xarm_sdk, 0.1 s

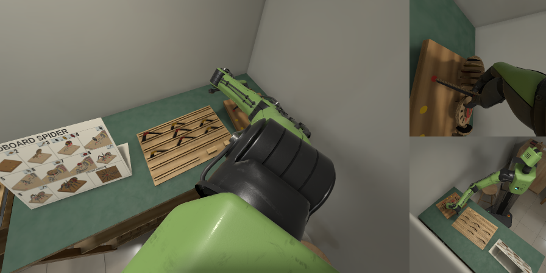R 297 -665 137, -67 -11 -73, 21 -97 -6, 1, tips 16 39 125, 25 55 126, 6 55 125, -10 43 56. Base. Head -52 58. Camera 92 -54 742, 33 -42 -85, -79 -62 0
arm.set_servo_cartesian([296.5, -664.8, 136.7, -175.4, 42.9, 15.5])
arm.set_gripper_position(11)
arm.move_thumb(15.5, 39.0, 124.6)
arm.move_index(24.6, 55.1, 125.8)
arm.move_middle(6.3, 55.3, 125.4)
arm.move_ring(-10.0, 43.0, 55.8)
base.move(0.0, 0.0, 0.0)
head.move(-52.0, 57.9)

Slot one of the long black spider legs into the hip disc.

arm.set_servo_cartesian([297.3, -665.7, 127.3, -175.4, 42.9, 15.5])
arm.set_gripper_position(0)
arm.move_thumb(17.1, 52.2, 119.9)
arm.move_index(22.3, 46.3, 122.5)
arm.move_middle(5.8, 50.0, 123.5)
arm.move_ring(-10.0, 43.0, 55.7)
head.move(-51.9, 58.0)
